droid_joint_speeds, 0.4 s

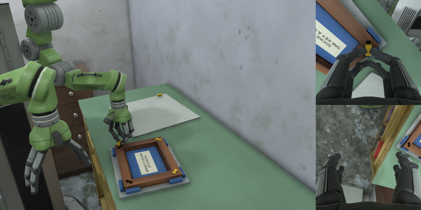R joints -14 33 49 25 129 136 53, 631 -65 205, 0 0 -100, 0 100 0, 126, tips 18 -74 147, 18 74 147, -18 74 147, -18 -74 147. L joints 13 -37 80 54 41 -121 45, 422 279 58, 0 0 -100, -96 -29 0, 1, tips 18 8 146, 18 -9 146, -18 -4 145, -18 5 145. Torso joints 778. Base. Camera 1250 -259 653, -68 61 -42, 69 73 -5

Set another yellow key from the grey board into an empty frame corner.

[0.00, 0.00, 0.00, 0.00, 0.00, 0.00, 0.00, 0.00, 0.000, 0.000, 0.000, 0.000, 0.000, 0.000, 0.000, 0.000, 0.000, 0.000, 0.000, 0.000, -0.03, 0.02, -0.04, -0.01, -0.03, 0.06, -0.01, 1.00, 0.000, 0.000, 0.000, 0.000, 0.000, 0.000, 0.000, 0.000, 0.000, 0.000, 0.000, 0.000, 0.000, 0.000, 0.000, 0.000]
